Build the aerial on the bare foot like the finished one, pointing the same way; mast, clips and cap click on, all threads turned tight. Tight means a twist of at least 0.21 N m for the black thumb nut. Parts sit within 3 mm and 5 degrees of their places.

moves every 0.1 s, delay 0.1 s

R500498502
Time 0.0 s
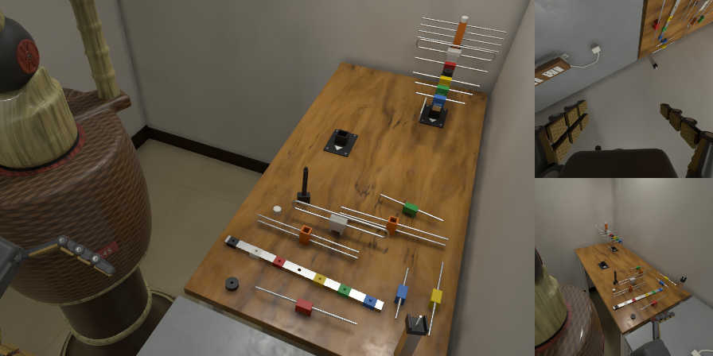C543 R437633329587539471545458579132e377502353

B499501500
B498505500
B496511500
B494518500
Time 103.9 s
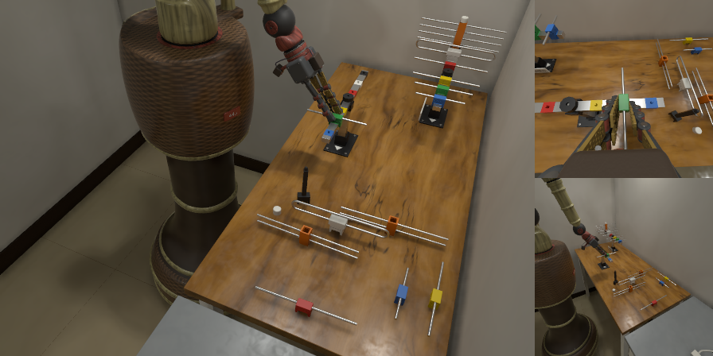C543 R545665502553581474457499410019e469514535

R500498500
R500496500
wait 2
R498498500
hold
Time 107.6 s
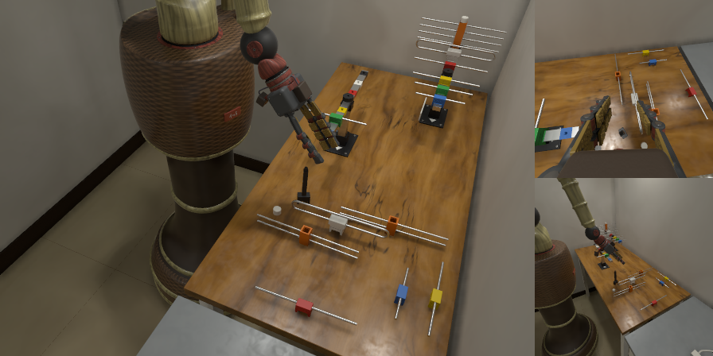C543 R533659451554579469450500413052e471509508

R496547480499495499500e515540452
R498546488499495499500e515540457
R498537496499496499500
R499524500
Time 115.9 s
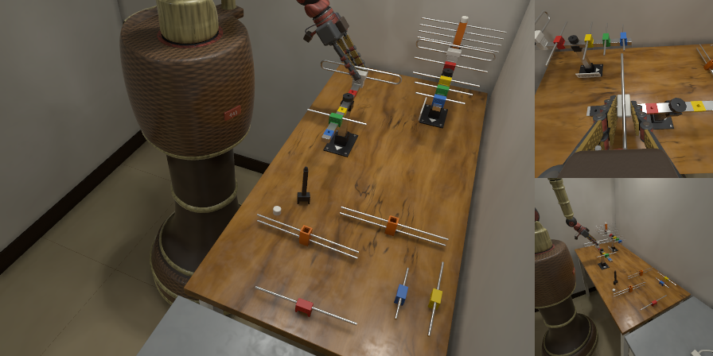C543 R570662553558577473457501410024e497510560

R494511497500500503500
R493513497500500504500
R492515496
R491517495
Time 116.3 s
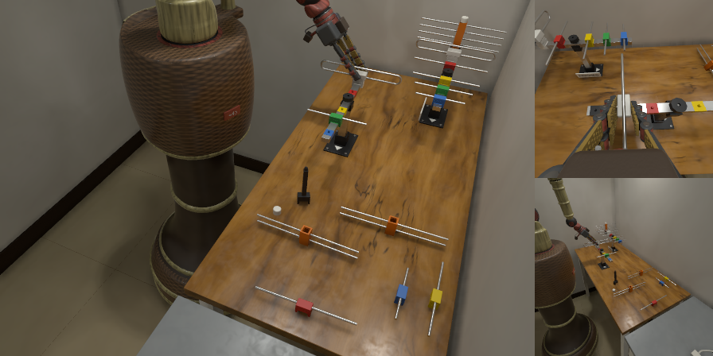C543 R570662553557577473458500409024e498510560

R490519495501500505500
R500499499500500500500
hold
R500499499
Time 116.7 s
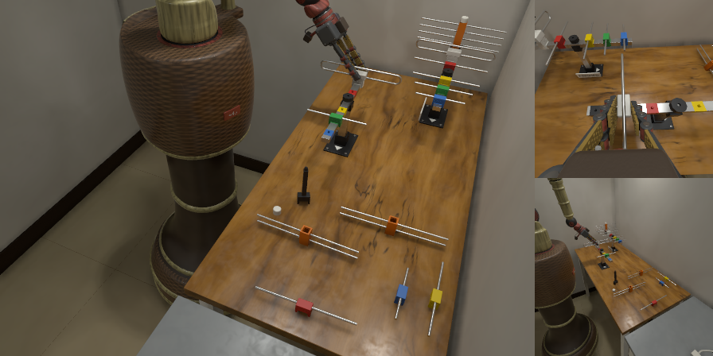C543 R570662553558577473458501409024e498510560

hold
hold
hold
R499497499
R499496499
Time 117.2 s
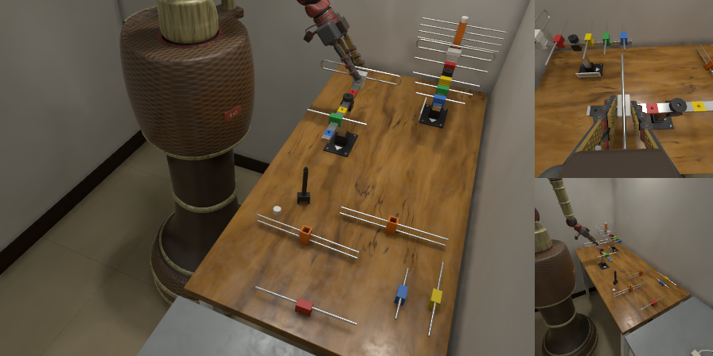C543 R570662553557578474458500409024e498510560

hold
hold
R498498500
hold
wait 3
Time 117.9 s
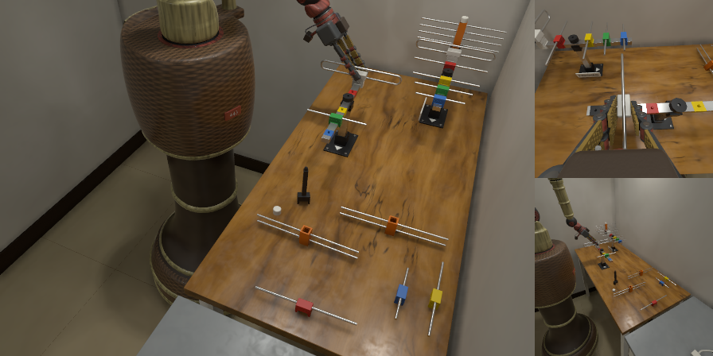C543 R570662553558577474458501409024e497510560

hold
hold
hold
R498498500500500500513
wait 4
R499499500
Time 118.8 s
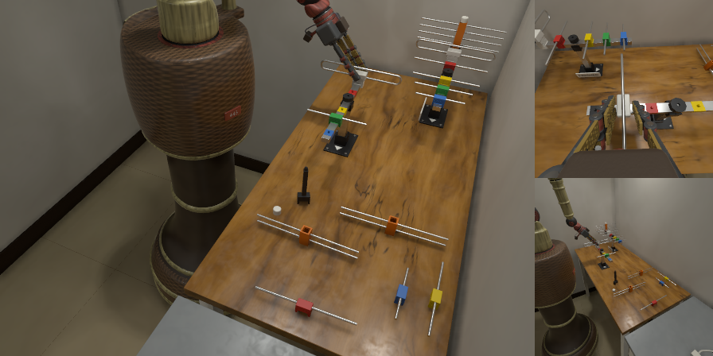C543 R570662553557577474458501409033e497510560

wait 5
R498498500
R498498499
hold
hold
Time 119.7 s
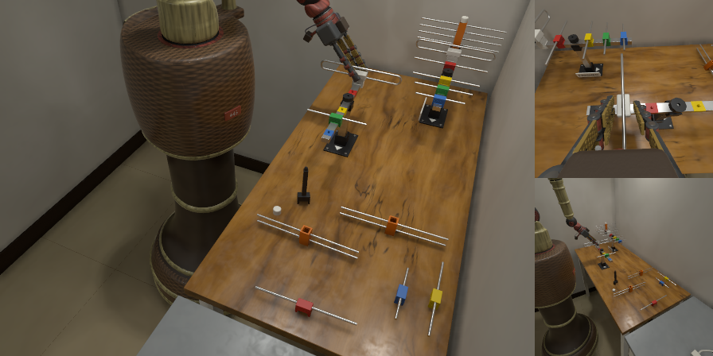C543 R570662553557577474458501409037e497510560

hold
R497488501
R496478501
R494464502
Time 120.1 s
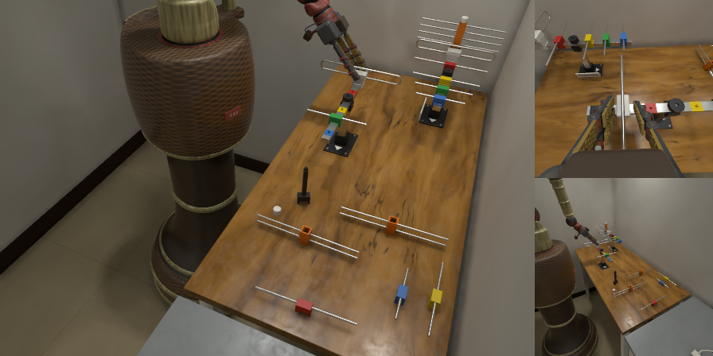C543 R570659553557577474458501409037e497509560

R493459501
R498462494502501498500
R504472485504503496508
R514485471509505493500
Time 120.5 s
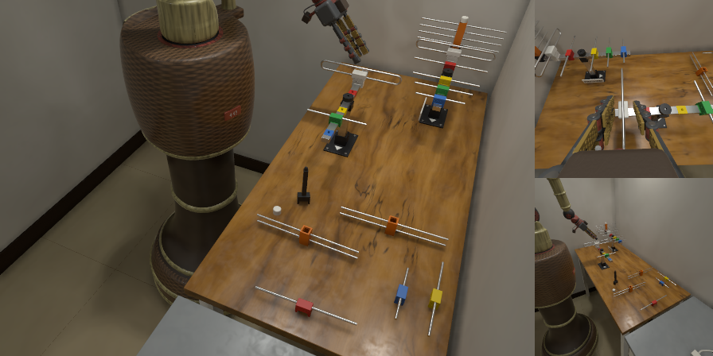C543 R568647553558577474458502409037e488498557

R521494460513507490500
R524500453515508488500
R524500453515508487500
R525500451514508488500
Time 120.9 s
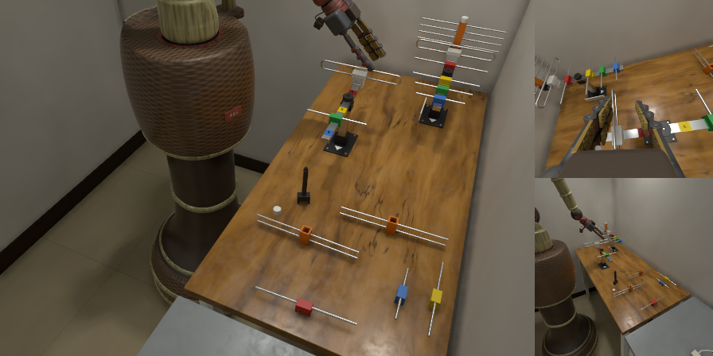C543 R578644536566573482451524416045e480502546

R528501445513511490500e506526479
R530504439511513495500e527515477
R529508435510516502500
R524510438508515507500
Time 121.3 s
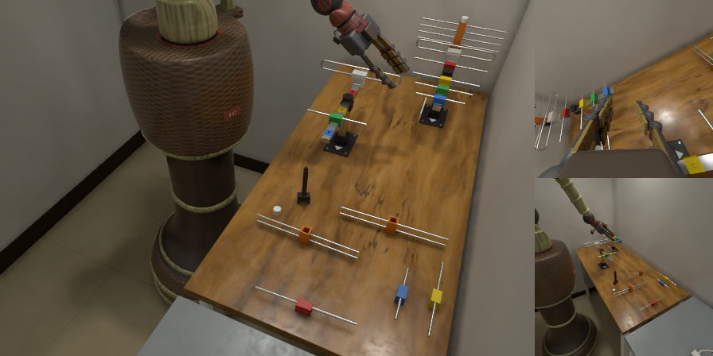C543 R588645517572568485445542428045e480512538

R514507453506512508500
R505505469505508508500
R502503477504507508500
R502504477504507507500
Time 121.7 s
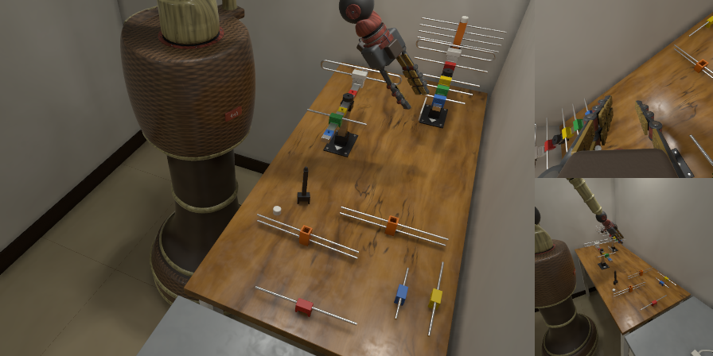C543 R596649498561577481429542443045e489514530

R504505476504506507500
R504506478504505507500
R502504481503505506500
R499504484503504505500
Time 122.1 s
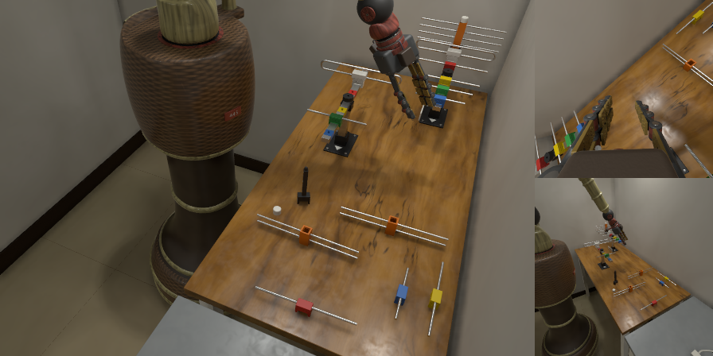C543 R598651488550585481420536452045e501510524

R499504486503504504500
R500501485502504504500
R499502486502504504500
R500503488502503504500
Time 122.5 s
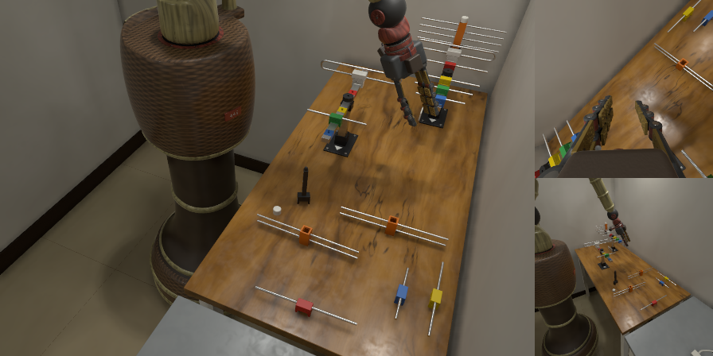C543 R598653483543588482416533458045e513505517

R500502491
hold
hold
hold
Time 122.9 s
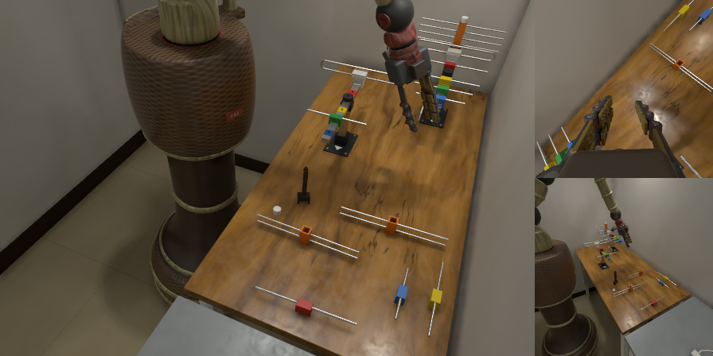C543 R599655480540590483414531460045e519503513

hold
hold
hold
hold
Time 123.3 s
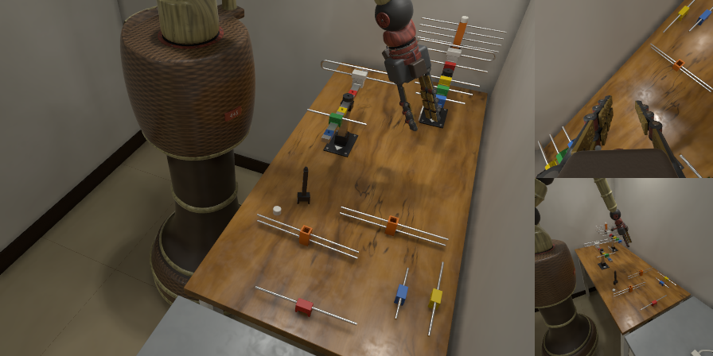C543 R599654480541590482414531460045e519503513

hold
hold
R497499500
hold
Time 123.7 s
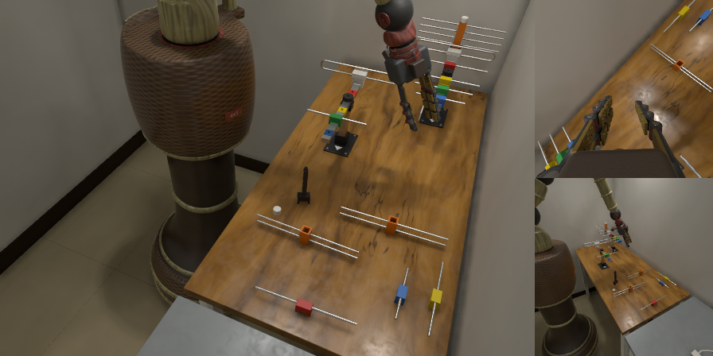C543 R599654480541590482414531460046e519503513

hold
hold
hold
R497502493501502501500
R497505486502503501500
